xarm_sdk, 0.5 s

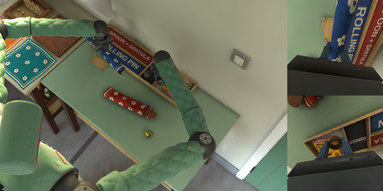R 845 2 102, -1 0 -100, 16 99 0, 39. L 788 361 104, 0 -1 -100, 98 -20 0, 30. Base. Camera 16 -562 1809, 36 30 -88, 64 -77 0
right.set_servo_cartesian([844.7, 2.2, 101.7, -180.0, -0.4, 171.0])
right.set_gripper_position(301)
left.set_servo_cartesian([788.0, 360.8, 104.1, 180.0, 0.3, 78.5])
left.set_gripper_position(232)
base.move(0.0, 0.0, 0.0)

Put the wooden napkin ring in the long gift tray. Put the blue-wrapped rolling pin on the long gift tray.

right.set_servo_cartesian([896.6, 53.4, 100.4, -179.9, -0.2, 176.6])
right.set_gripper_position(193)
left.set_servo_cartesian([833.4, 344.7, 105.9, 179.4, 0.2, 84.4])
left.set_gripper_position(157)
